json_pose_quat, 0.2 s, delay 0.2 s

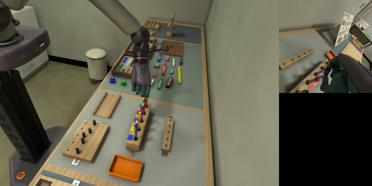R 655 17 161, 0 0 -100, 35 -94 0, 0, tips 18 39 106, 20 51 108, 6 44 72, -10 40 64, -21 39 58. Base. Camera 752 -544 649, -16 75 -64, 97 25 5
{"arm": {"position": [0.655, 0.017, 0.161], "rotation": [0.001, -0.984, -0.178, -0.001], "gripper": 0.000, "thumb": [0.018, 0.039, 0.106], "index": [0.020, 0.051, 0.108], "middle": [0.006, 0.044, 0.072], "ring": [-0.010, 0.040, 0.064], "little": [-0.021, 0.039, 0.058]}, "base": [0.000, 0.000, 0.000]}

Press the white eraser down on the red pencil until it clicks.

{"arm": {"position": [0.657, 0.019, 0.153], "rotation": [0.001, -0.984, -0.178, 0.000], "thumb": [0.018, 0.041, 0.105], "index": [0.020, 0.048, 0.106], "middle": [0.006, 0.044, 0.069], "ring": [-0.010, 0.041, 0.062], "little": [-0.021, 0.040, 0.056]}}
